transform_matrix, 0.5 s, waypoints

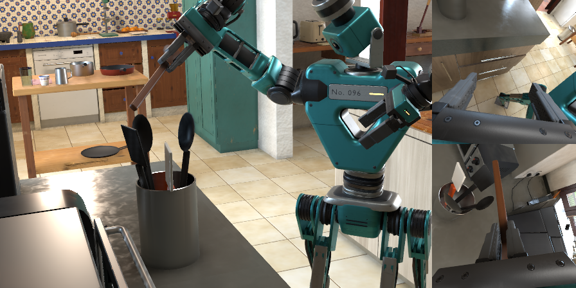R 563 -302 394, 69 -39 -60, 32 -58 75, 15. L 341 79 218, 4 -76 -65, -95 -24 22, 94. Camera 1663 364 575, -86 -44 -28, -44 90 -4
right matrix: 0.645 0.320 0.694 0.563 0.711 -0.584 -0.392 -0.302 0.280 0.746 -0.604 0.394; gripper: 0.015
left matrix: 0.323 -0.946 0.041 0.341 -0.603 -0.239 -0.761 0.079 0.729 0.221 -0.648 0.218; gripper: 0.094

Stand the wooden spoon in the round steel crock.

right matrix: 0.390 0.680 0.622 0.584 0.899 -0.135 -0.416 -0.242 -0.199 0.721 -0.664 0.420; gripper: 0.000
left matrix: 0.323 -0.945 0.041 0.341 -0.603 -0.239 -0.761 0.079 0.729 0.221 -0.648 0.218
